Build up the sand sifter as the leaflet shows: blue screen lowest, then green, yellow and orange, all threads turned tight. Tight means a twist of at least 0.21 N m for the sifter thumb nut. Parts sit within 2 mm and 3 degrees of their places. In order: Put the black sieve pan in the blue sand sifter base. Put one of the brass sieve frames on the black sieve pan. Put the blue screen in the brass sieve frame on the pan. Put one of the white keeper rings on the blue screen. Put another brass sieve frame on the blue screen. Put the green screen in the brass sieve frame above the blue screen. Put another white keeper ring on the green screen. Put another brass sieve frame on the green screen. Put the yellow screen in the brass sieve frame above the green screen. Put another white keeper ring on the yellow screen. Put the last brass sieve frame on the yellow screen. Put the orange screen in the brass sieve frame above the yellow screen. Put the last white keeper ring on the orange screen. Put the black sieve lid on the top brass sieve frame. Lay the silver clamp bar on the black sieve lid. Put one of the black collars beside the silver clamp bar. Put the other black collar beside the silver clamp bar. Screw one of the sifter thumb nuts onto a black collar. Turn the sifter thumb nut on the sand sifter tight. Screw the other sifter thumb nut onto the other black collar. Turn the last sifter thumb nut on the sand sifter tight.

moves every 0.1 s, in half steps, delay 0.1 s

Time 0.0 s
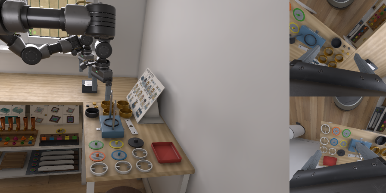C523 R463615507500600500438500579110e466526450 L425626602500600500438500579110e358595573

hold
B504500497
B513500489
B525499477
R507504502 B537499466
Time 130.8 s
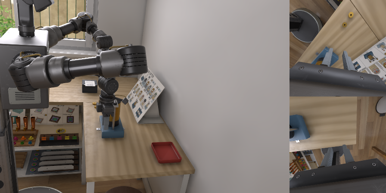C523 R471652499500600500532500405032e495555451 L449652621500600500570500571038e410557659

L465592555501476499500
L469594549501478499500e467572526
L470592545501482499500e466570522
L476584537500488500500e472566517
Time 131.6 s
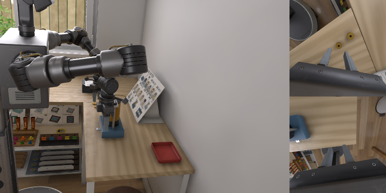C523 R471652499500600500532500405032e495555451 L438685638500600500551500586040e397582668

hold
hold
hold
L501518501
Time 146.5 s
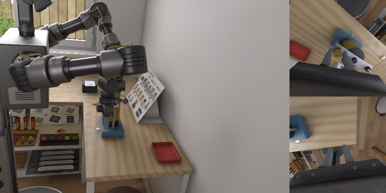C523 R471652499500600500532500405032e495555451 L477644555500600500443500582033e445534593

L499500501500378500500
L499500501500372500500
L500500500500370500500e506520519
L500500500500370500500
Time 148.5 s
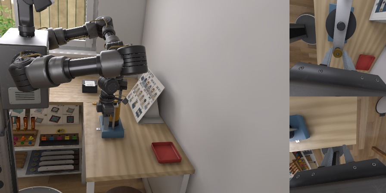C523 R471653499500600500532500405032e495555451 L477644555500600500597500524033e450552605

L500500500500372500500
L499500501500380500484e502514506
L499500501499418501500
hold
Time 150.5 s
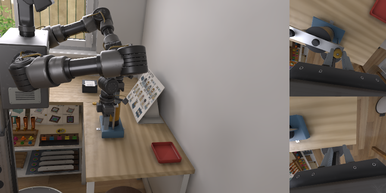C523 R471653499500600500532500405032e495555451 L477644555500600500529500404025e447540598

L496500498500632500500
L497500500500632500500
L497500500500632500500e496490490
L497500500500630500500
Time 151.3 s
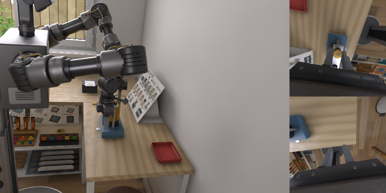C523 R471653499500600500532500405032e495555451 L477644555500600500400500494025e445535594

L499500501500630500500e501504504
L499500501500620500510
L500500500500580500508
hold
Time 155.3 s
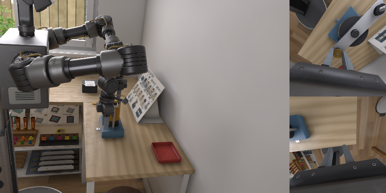C523 R471653499500600500532500405032e495555451 L477644555500600500581500559027e450551604

L499500499500630500500
L499500499500630500500e492474485
L499500499500630500500
L499500499500630500500
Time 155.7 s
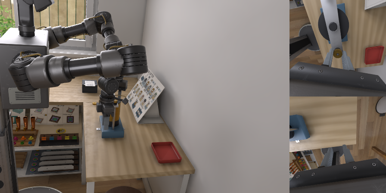C523 R471653499500600500532500405032e495555451 L477644555500600500596500474027e449546602

L499500499500630500500e494474481
L499500499500630500500
L499500499500632500500
L499500499500630500500
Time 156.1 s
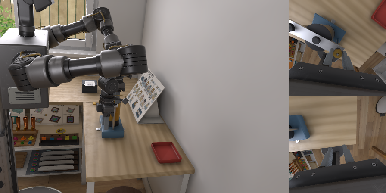C523 R471652499500600500532500405032e495555451 L477645555500600500539500408027e447541599

L497500500500630500500e492474475
L497500500500628500500
L497500500500630500500e495488488
L497500500501630499500
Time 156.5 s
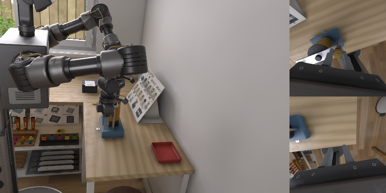C523 R471653499500600500532500405032e495555451 L477645555500600500452500412027e446536595

L497500500500630500500e501502499
L497500500500628500500
L497500500500630500500e502506506
L497500500500630500500
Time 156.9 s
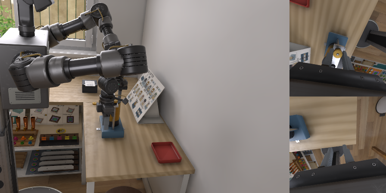C523 R471652499500600500532500405032e495555451 L477645555500600500402500482027e445535594

L497500500500630500500e501504504
L499500499500630500500
L499500499500622500510
L500500500500580500506
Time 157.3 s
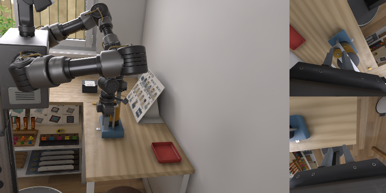C523 R471653499500600500532500405032e495555451 L477645555500600500425500566027e445535594

L500500500500534500500
L500498500
L500498500500492500500
L500500500500450500500
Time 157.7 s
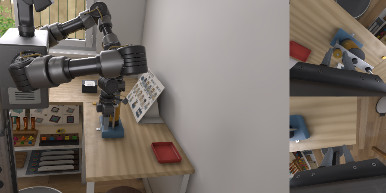C523 R471653499500600500532500405032e495555451 L477645555500600500443500582033e445534592

L500500500500404500500
L500500503500378500500
L501500501500372500500
L500500500500370500500
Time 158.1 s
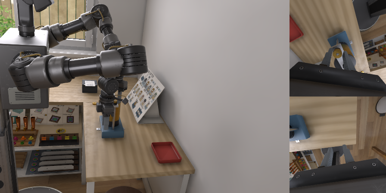C523 R471652499500600500532500405032e495555451 L477645555500600500405500531033e446537595

L499500499500370500500
L499500499500370500500
L500500500500370500500e506520513
L500500500500370500500
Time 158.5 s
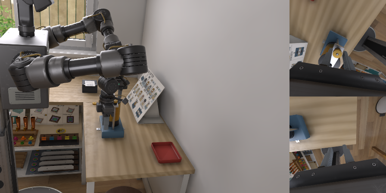C523 R471652499500600500532500405032e495555451 L477645555500600500417500445033e448543600

L499500501500372500500
L500500500500372500500
L500500500500370500500
L500500500500370500500e505522509
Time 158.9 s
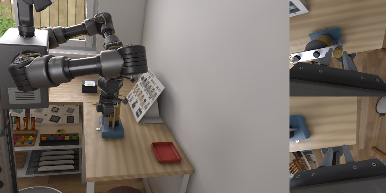C523 R471653499500600500532500405032e495555451 L477644555500600500491500400033e449547603

L499500501501370501500
L500500500501372501500
L499500499500370500500e505522506
L500500500500370500500e500502500
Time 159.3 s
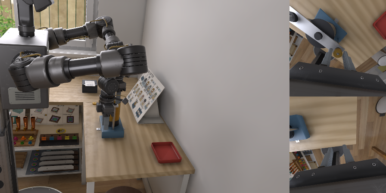C523 R471653499500600500532500405032e495555451 L477645555500600500564500424033e450552605

L499500501500370500500
L500500500500372500500e500498500
L499500499500370500500e500496497
L500498500500370500500
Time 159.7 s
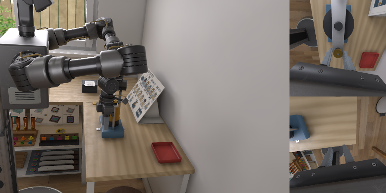C523 R471652499500600500532500405032e495555451 L477645555500600500599500514033e450554606

L499500501500372500500e499496499
L500500500500372500500
L500500500500378500484e501506501
L499500499499420501500
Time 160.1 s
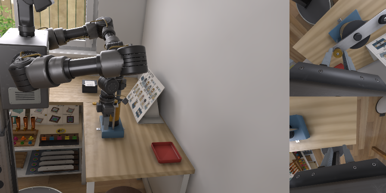C523 R471653499500600500532500405032e495555451 L477644555500600500551500586033e450553605

L500500500500466500500
hold
hold
hold
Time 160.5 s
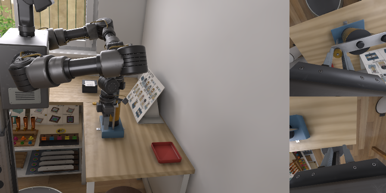C523 R471652499500600500532500405032e495555451 L477645555500600500528500596026e450554606

L499500499500510500500
L499500499500550500500
L499500499500596500500
L499500499500624500500e495474491
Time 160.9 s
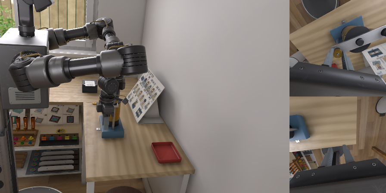C523 R471653499500600500532500405032e495555451 L477645555500600500548500588026e450554605

L499500499500628500500
L499500499500630500500
L499500499500632500500e494474487
L499500499500630500500
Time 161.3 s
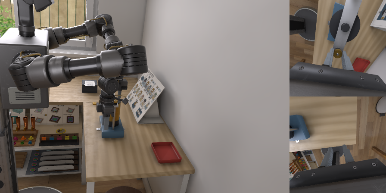C523 R471653499500600500532500405032e495555451 L477645555500600500598500518025e449549604

L499500499500630500500
L499498499500628500500e493474483
L499498499500630500500
L497498497500630500500
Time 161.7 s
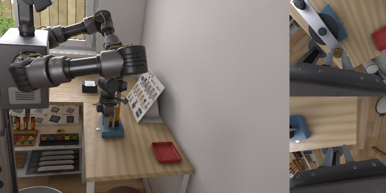C523 R471653499500600500532500405032e495555451 L477645555500600500575500434025e448544601

L497498497500630500500e493474480
L497498500500630500500
L497498500500632500500
L497498500500630500500e491474478
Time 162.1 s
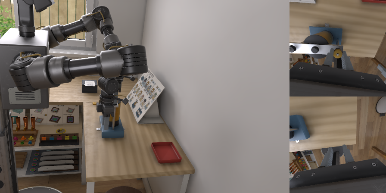C523 R471653499500600500532500405032e495555451 L477645555500600500507500400025e447539597

L497498500500630500500
L497498500500630500500e498490491
L497498500500630500500
L497498500500630500500e501502504
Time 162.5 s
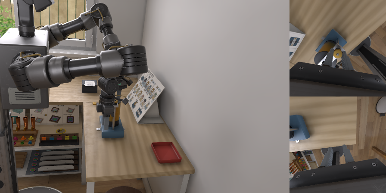C523 R471653499500600500532500405032e495555451 L477645555500600500419500442025e446536594

L497498500500630500500
L499498501500630500500e500502506
L499498501500628500500
L499498501500630500500e500502506
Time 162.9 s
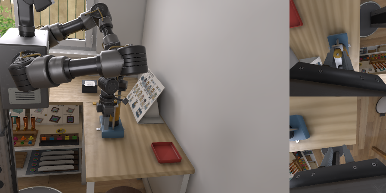C523 R471653499500600500532500405032e495555451 L477645555500600500404500527025e446535593

L499498501500622500510
L500498500500580500508
L500498500500534500500
L500500500500494500500
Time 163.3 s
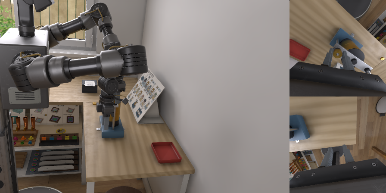C523 R471653499500600500532500405032e495555451 L477645555500600500441500581029e445535593

hold
hold
hold
hold
L499498499500500500481
